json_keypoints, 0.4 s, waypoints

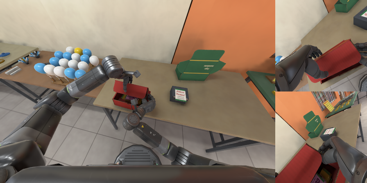R 434 -66 140, 94 3 -33, 3 -100 0, 0, tips 16 39 124, 22 53 125, 4 53 125, -12 53 121, -28 51 109. L 475 63 197, -8 2 -100, -95 29 8, 67, tips 15 -6 124, 21 -88 125, 4 -88 125, -12 -88 122, -27 -90 109. Base. Head 0 50. Camera 77 1 632, 63 0 -78, 0 -100 0
{"right": {"points": [321.2, -69.4, 180.4, 433.9, -55.8, 140.4, 434.6, -75.8, 140.4], "thumb": [15.6, 39.2, 123.8], "index": [21.6, 52.9, 124.7], "middle": [4.1, 52.9, 124.6], "ring": [-11.9, 53.0, 120.8], "little": [-28.1, 51.1, 108.7]}, "left": {"points": [484.0, 60.5, 316.9, 433.2, 75.1, 200.7, 516.4, 50.1, 193.9], "thumb": [14.9, -5.9, 124.4], "index": [21.3, -87.9, 125.3], "middle": [3.9, -88.0, 125.1], "ring": [-12.4, -88.4, 121.5], "little": [-27.4, -90.0, 108.9]}, "base": [0.0, 0.0, 0.000], "head": [-0.001, 0.873]}

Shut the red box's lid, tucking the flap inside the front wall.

{"right": {"points": [322.3, -70.1, 178.2, 434.7, -56.2, 137.4, 435.4, -76.2, 137.4], "thumb": [15.5, 38.0, 123.9], "index": [21.7, 54.0, 124.9], "middle": [4.0, 54.0, 124.8], "ring": [-11.9, 54.1, 120.9], "little": [-28.1, 52.6, 108.7]}, "left": {"points": [484.4, 62.5, 305.4, 433.1, 78.8, 189.5, 516.4, 52.6, 182.1], "thumb": [14.9, -5.4, 124.4], "index": [21.2, -88.1, 125.3], "middle": [3.9, -88.2, 125.1], "ring": [-12.3, -88.8, 121.5]}, "base": [0.0, 0.1, 0.000], "head": [0.001, 0.870]}
